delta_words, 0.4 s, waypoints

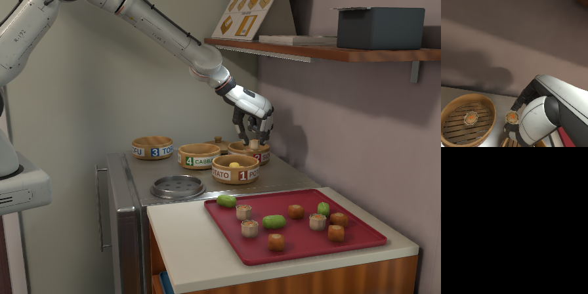R 108 337 1346, 6 97 24, 100 -4 -9, 15, tips 22 40 177, 22 90 178, 9 63 92, -14 60 81, -31 59 74. Base. Camera 440, 0 26 97, 100 0 0

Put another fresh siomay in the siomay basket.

R left 8 down 4 away 121 tipaway 11 cw 10 tipright 3 close 15t501506499i501495499m500500501r500500500l500500500 B500500500
